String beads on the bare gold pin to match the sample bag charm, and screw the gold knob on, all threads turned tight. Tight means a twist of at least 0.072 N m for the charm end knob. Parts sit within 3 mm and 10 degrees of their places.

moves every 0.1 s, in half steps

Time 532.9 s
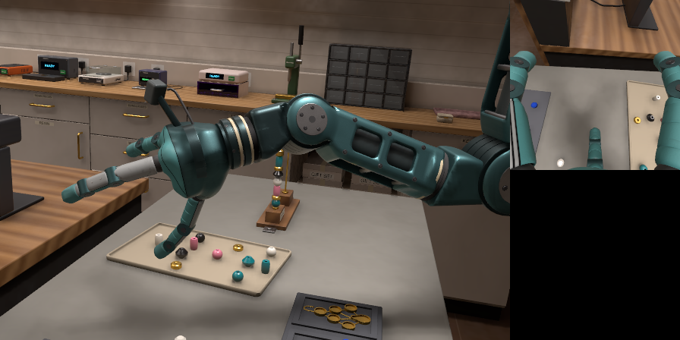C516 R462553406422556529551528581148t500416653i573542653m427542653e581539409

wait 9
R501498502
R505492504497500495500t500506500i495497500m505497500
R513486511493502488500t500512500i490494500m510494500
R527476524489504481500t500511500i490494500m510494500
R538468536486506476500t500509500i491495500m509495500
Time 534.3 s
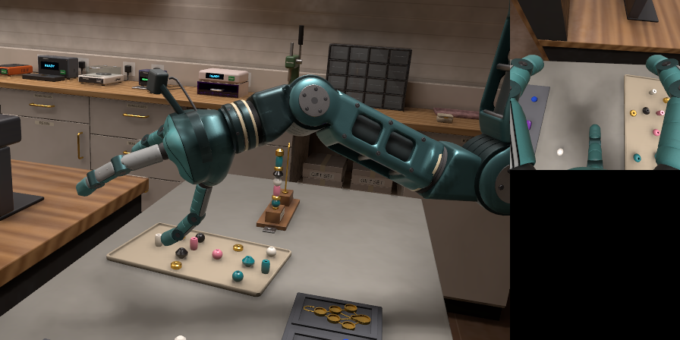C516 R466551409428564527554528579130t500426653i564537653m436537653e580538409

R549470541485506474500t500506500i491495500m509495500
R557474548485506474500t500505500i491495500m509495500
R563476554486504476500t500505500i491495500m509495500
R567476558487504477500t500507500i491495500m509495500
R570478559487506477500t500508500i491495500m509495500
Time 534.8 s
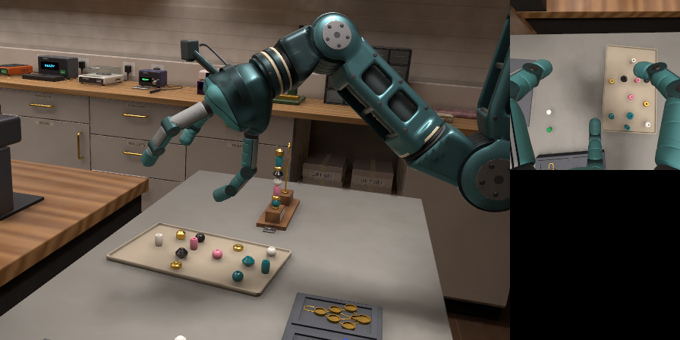C516 R482544422445581520563525573105t500436653i551529653m449529653e578538411

R570480559487506477500t500508500i490494500m510494500
R566480557489504476500t500508500i490494500m510494500
R560480553490504478500t500508499i490494495m510494495
R546486541491504484500t500508500i490494490m510494490
R532490528494502490500t500508500i490494486m510494486
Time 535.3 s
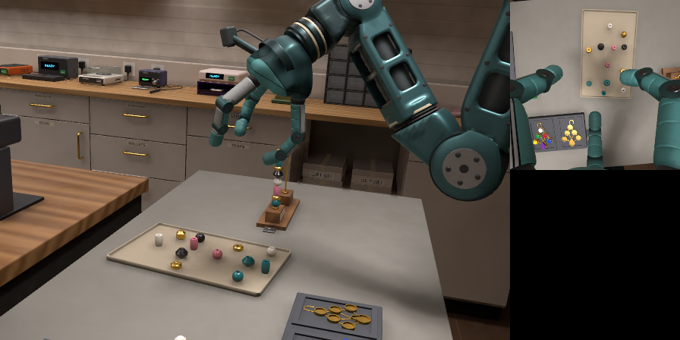C516 R499539436462591513570520568072t500448652i535520648m465520648e574537417

R517494513498500492500t500511495i490494488m510494488
Rt500512491i490494493m510494493
Rt500511488i491495497m509495497
Rt500512488i495497499m505497499
Rt500510492i495497499m505497499
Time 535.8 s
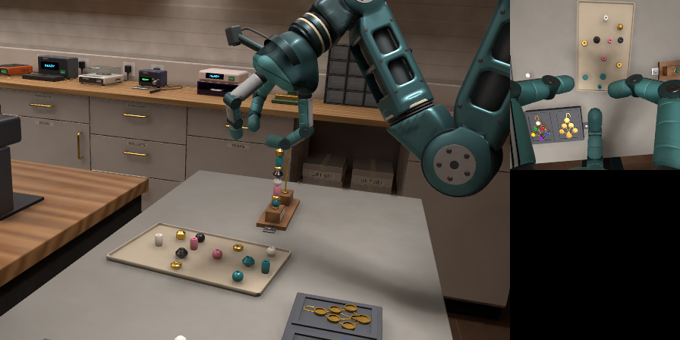C516 R502538437465593512571518568039t500466640i521512637m478512637e572537419

Rt500508496i497498500m503498500
Rt500506499
Rt500505500
Rt500504500
Rt500503499i498499499m502499499
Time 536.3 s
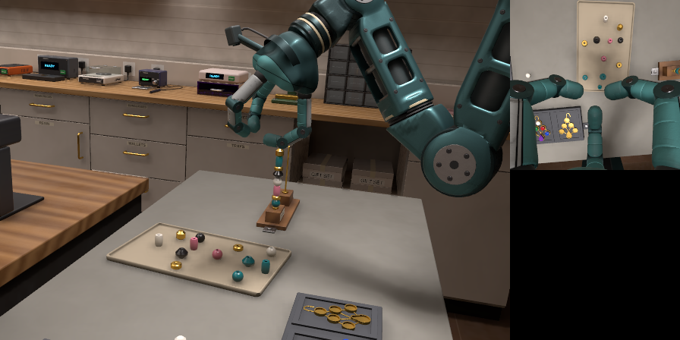C516 R502538437465593512571518568027t500477636i519511637m481511637e572537419

R499510498499502498500t500502500i500500499m500500499
R498528497497502495500i501500500m499500500
R496550493495504491500
R494570490494506485500
R493582488492506482500
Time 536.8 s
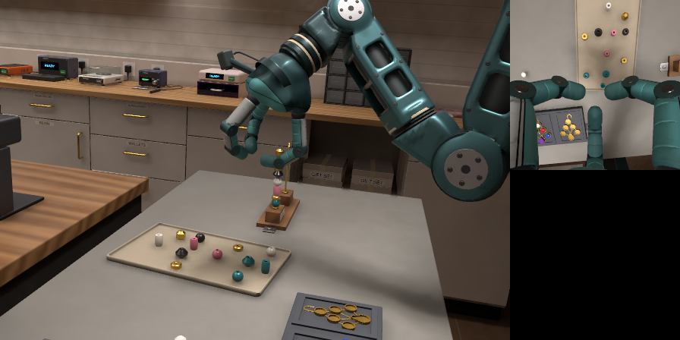C516 R501548436472595510574515565026t500478636i519511636m481511636e575538416

R493590488492506482500
R493594488494508481500
R493594488493508479500
R495590487492506482500
R495584487493506483500
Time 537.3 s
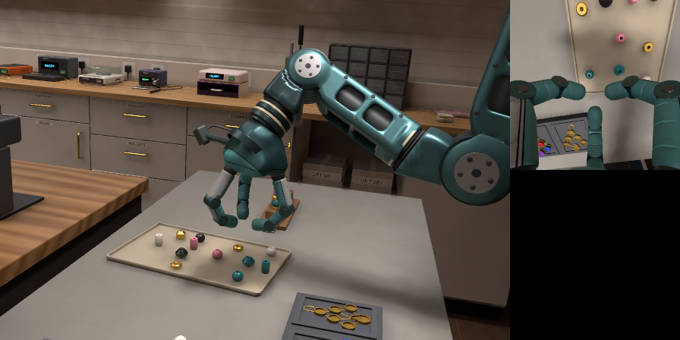C516 R500574432491600504580505559027t500478636i519511636m481511636e576538414

R495570491494506485500
R496550493494504490500
R498530497497502495500
hold
R500500500
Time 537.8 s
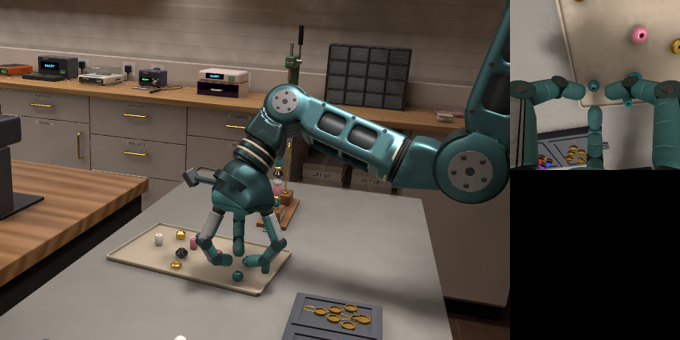C516 R499586431500600500582500557027t500478636i519511636m481511636e574538415

hold
hold
R499512498
R500524496
R501530497
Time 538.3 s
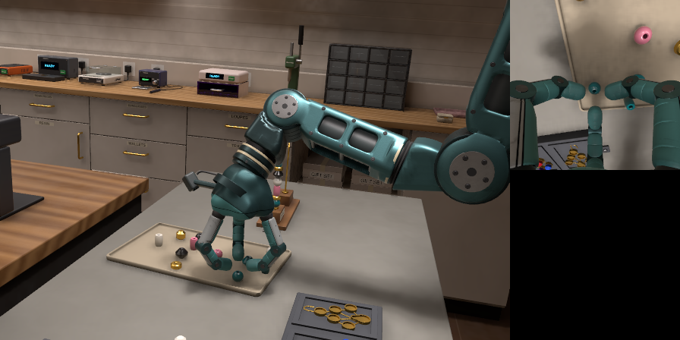C516 R499588430500600500582500557027t500478636i519511636m481511636e574538415

R500528500
R500524500
R500518500
R500510500
hold
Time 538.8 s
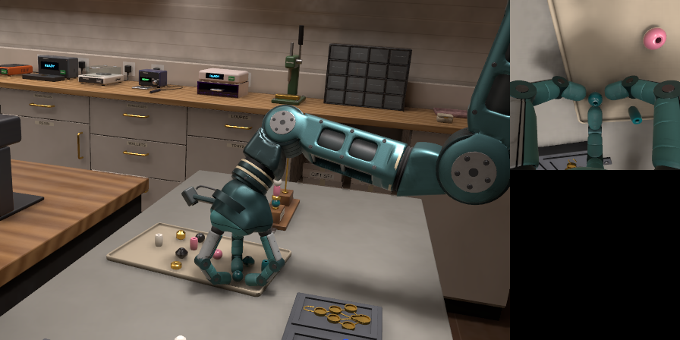C516 R499593430499600500582500557026t500479636i519511636m481511636e575538415

hold
Rt500501501i498499500m502499500
Rt500504501i496498500m504498500
hold
Rt500503501i496498500m504498500
R502502499t500503501i496498500m504498500
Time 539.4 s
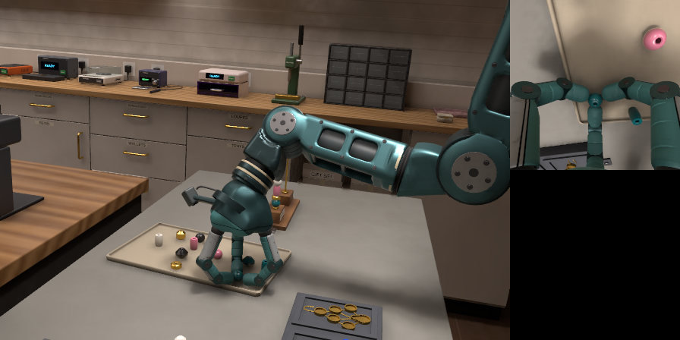C516 R499594430499600500582501557018t500484636i515509636m485509636e575538415

Rt500503501i496498500m504498500
Rt500499501i499500500m501500500
Rt500500499i497498498m503498498
Rt500502497i495497495m505497495
Ri495497496m505497496
hold
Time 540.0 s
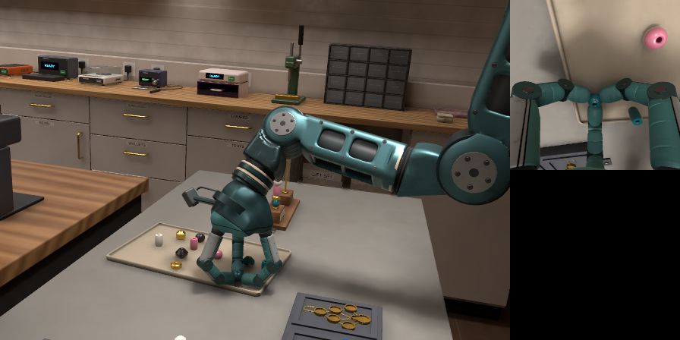C516 R499594430500600500582500557013t500485635i513507636m487508636e575538414

Rt500502499i496498498
hold
hold
R500482500
R502462503
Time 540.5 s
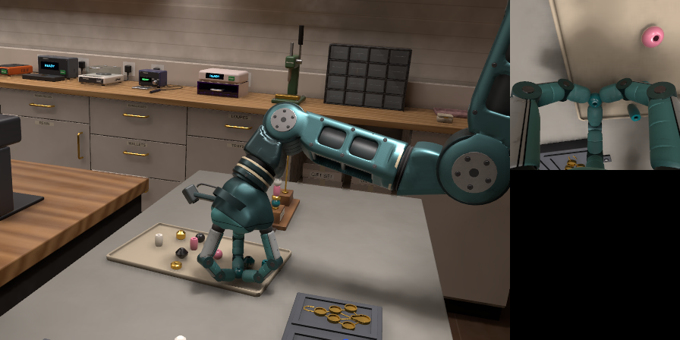C516 R499591430500600500582500557013t500485635i513508636m487508636e575538414

R503450517500502500500
R508446535500506500500
R516444560499508498500
R520444580499510498500
R521444589500510500500
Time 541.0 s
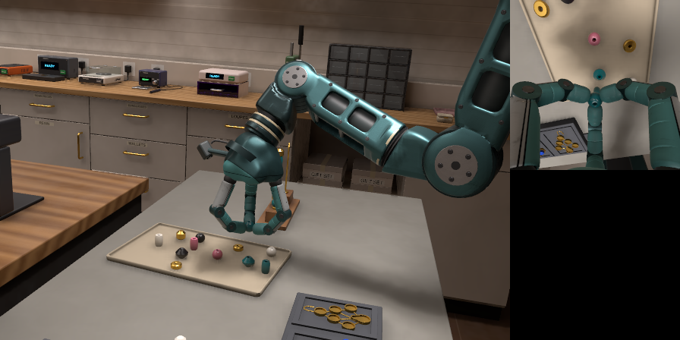C516 R503576445500600500586501551013t500485635i513508636m487508636e572537418

R524444592502512499500
R524444592502512499500
R524444592500512500500
R523444590499510498500
R523444590501510497500
